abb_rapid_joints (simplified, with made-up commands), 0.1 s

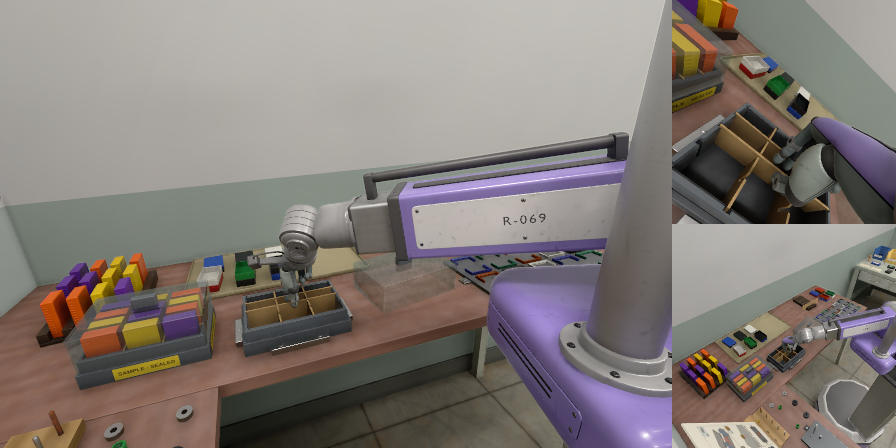R joints -71 81 41 -34 -60 65, 322 540 63, 2 1 -100, 95 32 2, 10, tips 14 34 122, 24 58 122, 6 59 122, -8 29 67, -18 31 59. Torso joints 697. Base. Camera -283 418 441, 95 2 -33, 1 -100 -5
MoveAbsJ [-70.9,80.7,41.3,-34.2,-59.8,64.6], v10, fine, tool0;
g_MoveTo 9.6;
Set_thumb [14.0,34.4,121.7];
Set_index [23.6,58.4,122.1];
Set_middle [5.7,59.5,122.1];
Set_ring [-7.7,29.0,66.7];
Set_little [-17.8,30.8,58.7];
Set_torso [697.3];
Set_base [0.0,0.0,0.0];

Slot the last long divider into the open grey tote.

MoveAbsJ [-68.1,84.0,32.6,-32.3,-61.2,60.0], v400, fine, tool0;
g_MoveTo 11.5;
Set_thumb [14.1,34.5,121.7];
Set_index [23.6,59.8,122.0];
Set_middle [5.7,60.5,122.1];
Set_ring [-8.7,30.0,73.5];
Set_little [-17.3,30.3,64.4];
